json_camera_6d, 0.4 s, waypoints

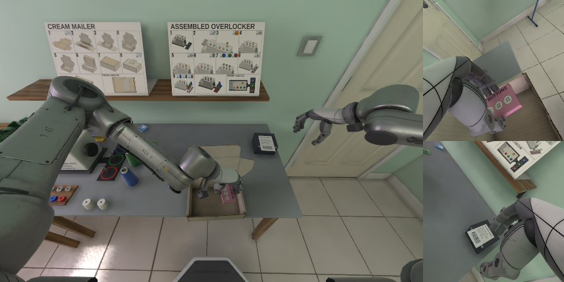R 360 -21 570, -4 65 76, -47 -68 56, 60, tips 12 13 134, 25 89 135, 7 89 136, -11 90 131. L 62 200 589, -2 70 71, -98 12 -15, 45, tips 14 -20 134, 25 -81 135, 7 -82 135, -11 -81 131. Base. Head 0 46. Camera 1450, 0 -69 -72
{"right": {"position": [0.360, -0.021, 0.570], "rotation": [-0.884, 0.333, -0.327, -0.465, -0.682, 0.564], "gripper": 0.060, "thumb": [0.012, 0.013, 0.134], "index": [0.025, 0.089, 0.135], "middle": [0.007, 0.089, 0.136], "ring": [-0.011, 0.090, 0.131]}, "left": {"position": [0.062, 0.200, 0.589], "rotation": [0.193, 0.703, -0.684, -0.981, 0.124, -0.148], "gripper": 0.045, "thumb": [0.014, -0.020, 0.134], "index": [0.025, -0.081, 0.135], "middle": [0.007, -0.082, 0.135], "ring": [-0.011, -0.081, 0.131]}, "base": [0.000, 0.000, 0.000], "head": [0.002, 0.801]}

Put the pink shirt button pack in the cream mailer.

{"right": {"position": [0.360, -0.022, 0.571], "rotation": [-0.884, 0.333, -0.326, -0.465, -0.682, 0.565], "gripper": 0.061, "thumb": [0.013, 0.013, 0.134], "index": [0.025, 0.089, 0.135], "middle": [0.006, 0.090, 0.136], "ring": [-0.011, 0.090, 0.131]}, "left": {"position": [0.055, 0.263, 0.656], "rotation": [0.120, 0.712, -0.692, -0.993, 0.089, -0.080], "gripper": 0.030, "thumb": [0.015, -0.036, 0.131], "index": [0.024, -0.073, 0.134], "middle": [0.007, -0.078, 0.134], "ring": [-0.011, -0.079, 0.131]}, "base": [0.000, 0.000, 0.000], "head": [0.002, 0.801]}
